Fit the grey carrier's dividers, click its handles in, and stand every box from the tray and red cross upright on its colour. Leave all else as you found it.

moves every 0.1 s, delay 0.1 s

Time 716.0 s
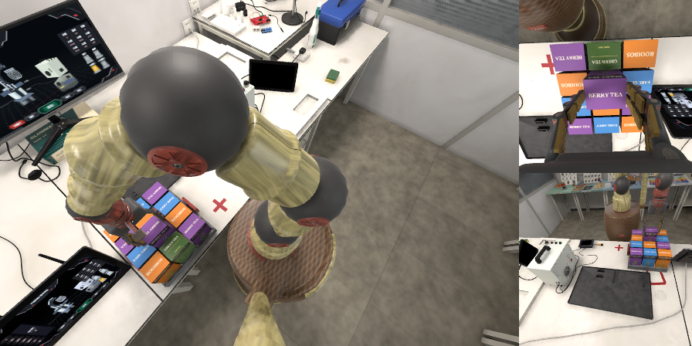C563 R411676289501600500440501420080e487534287

R502498501
R502498501
hold
hold
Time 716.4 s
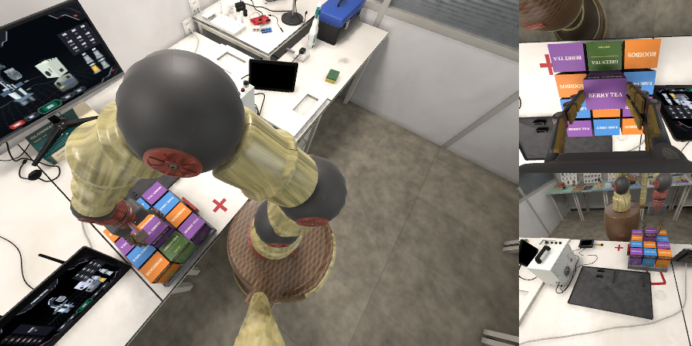C563 R411677289500600500440500420080e486535287

hold
hold
R501498501
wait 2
R501498500
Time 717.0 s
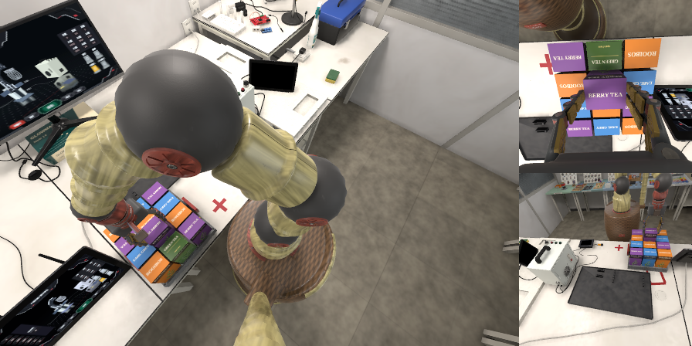C563 R411677289500600500440500420080e486535287

R501499500
R501501500
R502504500
R502506500
R502511501
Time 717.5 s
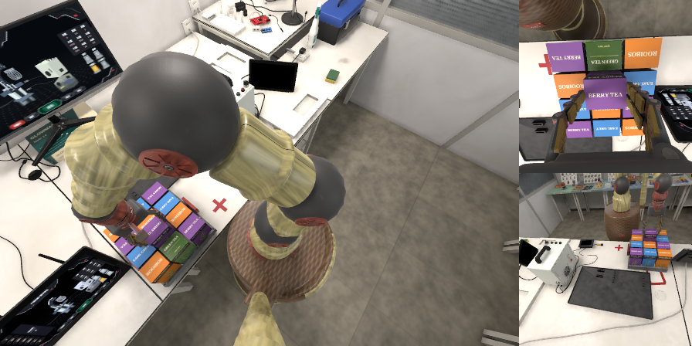C563 R411679289500600500440500420080e485535287

R501517501
R501521500
R501522500
R502518500
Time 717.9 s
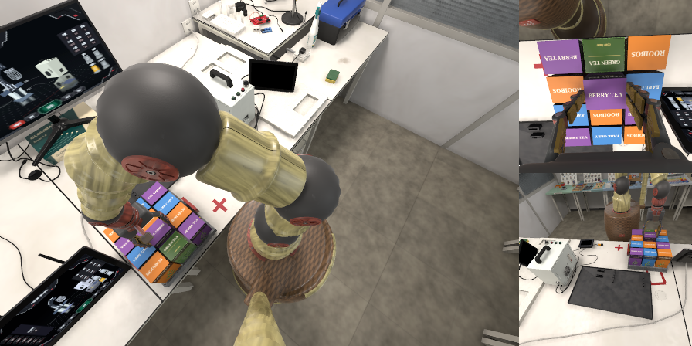C563 R411687289501600500440501420080e480538287

R501510501
R502503500
R502499500
hold
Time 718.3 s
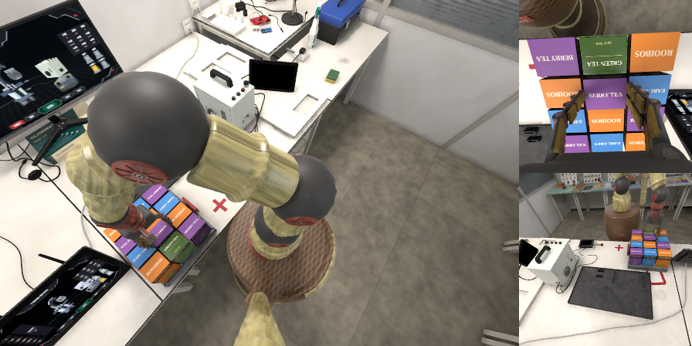C563 R411691289500600500440500420080e476540287

hold
R501499501500500500511
hold
hold
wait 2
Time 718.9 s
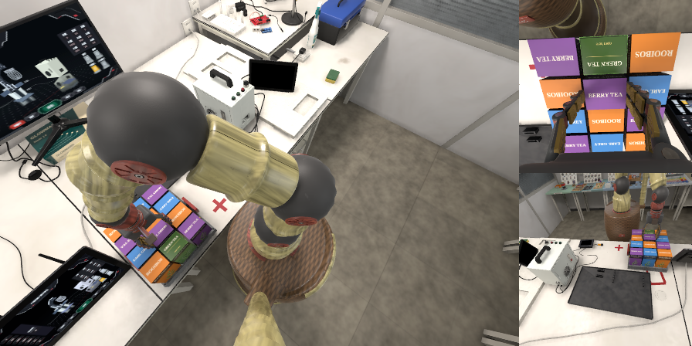C563 R411691289500600500440500420081e476540287

hold
hold
hold
hold
hold
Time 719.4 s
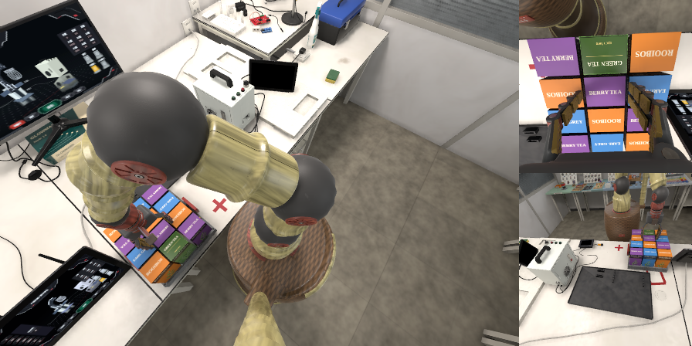C563 R411691289500600500440500420091e476540287

R501486500500500500540
R501471500
R498453503
R495444506
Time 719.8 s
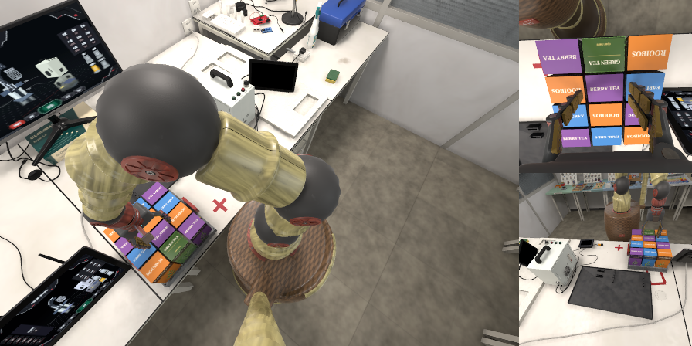C563 R411684289500600500440500420092e480538287

R489440510
R485443513
R485451513
R488462511
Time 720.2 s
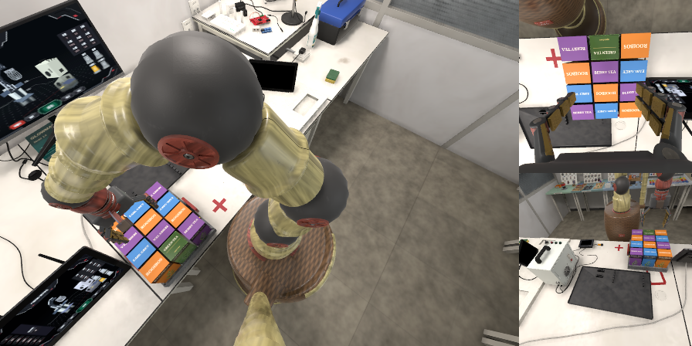C563 R405659294500600500440500420125e491531287

R494477506
hold
hold
hold
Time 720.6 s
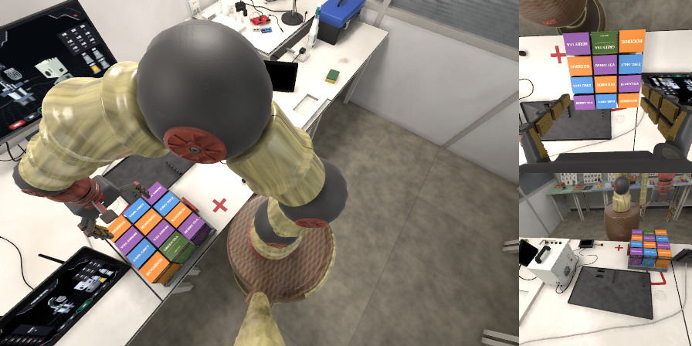C563 R403654295500600500440500420131e492530288

hold
hold
hold
hold
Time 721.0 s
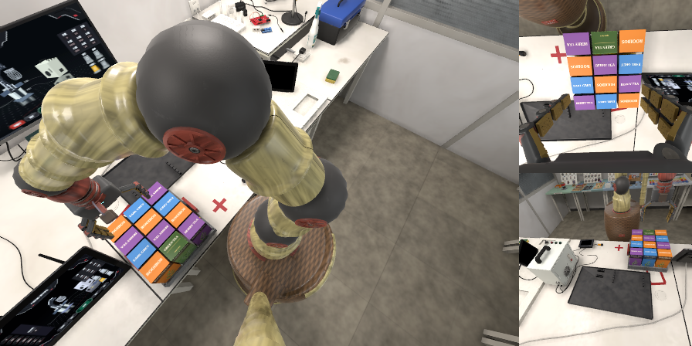C563 R403654295500600500440501420131e492530288

hold
hold
hold
hold
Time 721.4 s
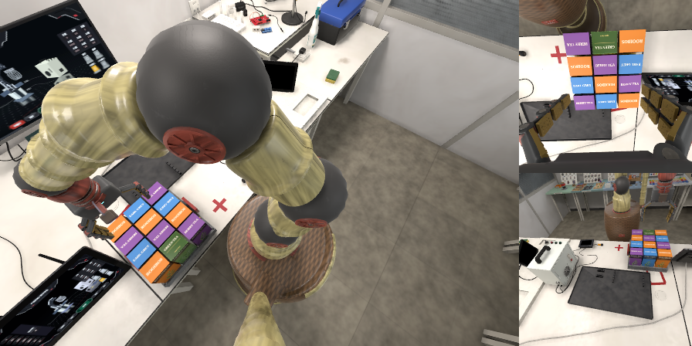C563 R403654295500600500440501420131e492530288

done
